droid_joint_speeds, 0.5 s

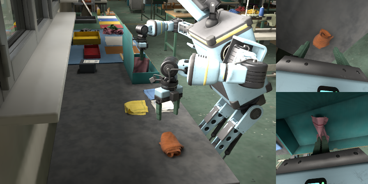R joints 138 86 -111 110 94 -87 23, 410 -474 122, 1 6 -100, 0 -100 -6, 3. L joints 134 72 -104 97 95 -92 -42, 483 464 161, 0 1 -100, -92 -40 0, 80. Torso joints 398. Base. Camera 801 1470 710, -17 -90 -40, -98 18 2

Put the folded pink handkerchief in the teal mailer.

[-0.10, 0.08, -0.01, -0.28, 0.14, 0.12, -0.38, 1.00, 0.00, 0.00, 0.00, 0.00, 0.00, 0.00, 0.00, 0.27, 0.000, 0.000, 0.000, 0.000]
